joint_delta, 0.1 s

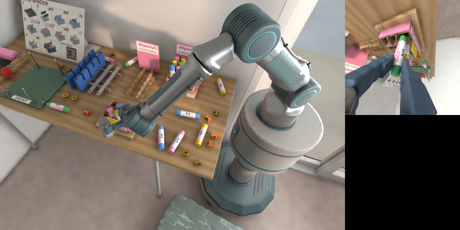R joints -39 41 93 -64 53 122, 643 269 146, 60 -44 -67, 61 79 3, 21. Torso joints 124. Base. Camera 293 681 827, 18 -56 -80, -94 -34 2

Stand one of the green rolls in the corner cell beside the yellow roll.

R498521504476495533498
